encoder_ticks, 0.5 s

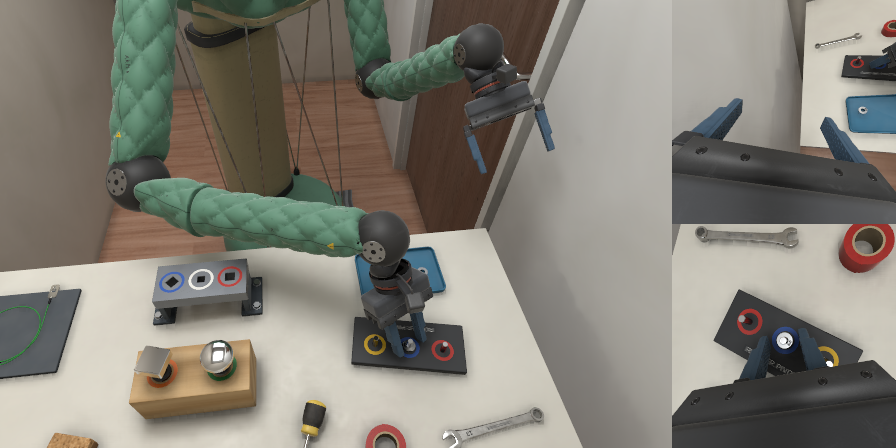R joints 20 36 -23 96 23 -76 -143, 831 -411 32, 48 -12 -87, -24 -97 0, 40. L joints 18 -5 -24 111 1 -77 151, 793 -71 219, 73 -31 -61, -63 -65 -42, 110. Torso joints 810. Camera 968 -752 751, -44 48 -76, 74 67 0
2278,2459,1789,3145,2307,1178,419,40,2254,1990,1774,3316,2058,1169,3763,110,810

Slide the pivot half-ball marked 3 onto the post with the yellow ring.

2277,2459,1788,3144,2308,1179,419,0,2254,1990,1774,3316,2058,1169,3763,110,810
